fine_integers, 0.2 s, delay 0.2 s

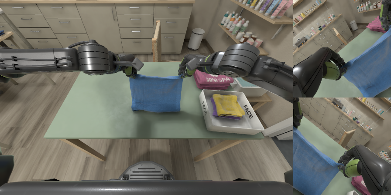R 472 -157 200, 21 16 -97, 95 19 24, 0, tips 15 43 123, 21 58 126, 4 56 125, -12 51 122, -28 53 110. L 472 57 200, 20 -16 -97, -95 23 -23, 1, tips 18 -42 123, 20 -59 125, 4 -57 124, -12 -53 122, -27 -55 109. Base. Head 0 52. Camera 97 -1 522, 62 0 -79, 0 -100 0
47195,-15733,19998,19246,23693,3952,0,1474,4292,12287,2137,5750,12557,414,5634,12476,-1232,5122,12162,-2794,5338,10950,47159,5705,20047,-18751,24147,-3808,75,1807,-4187,12298,2026,-5855,12525,440,-5669,12446,-1231,-5315,12189,-2720,-5514,10936,0,0,0,-15,9062

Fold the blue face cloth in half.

50630,-15862,16848,19259,23748,3754,0,1768,6313,11377,2010,4344,12015,452,4974,12161,-1233,5117,12163,-2786,5335,10951,50684,5617,16873,-18826,24231,-3670,0,1809,-6236,11379,1993,-4475,11998,460,-5217,12256,-1232,-5309,12191,-2708,-5512,10937,0,1,0,-19,9062
